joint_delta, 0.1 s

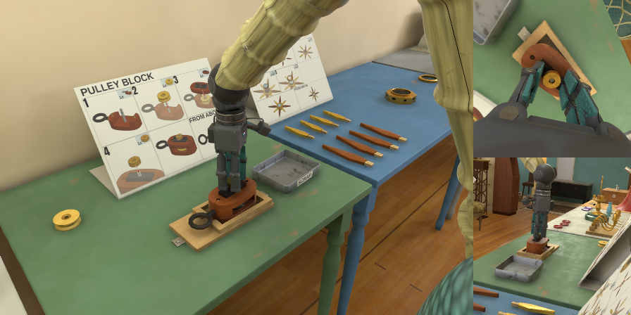R joints 161 -15 -17 117 -156 51 -47, 618 -274 100, -1 0 -100, -33 94 0, 41. Torso joints 393. Camera 202 311 569, 49 -71 -50, -83 -56 -1

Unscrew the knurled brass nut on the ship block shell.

R498497496499507504728500
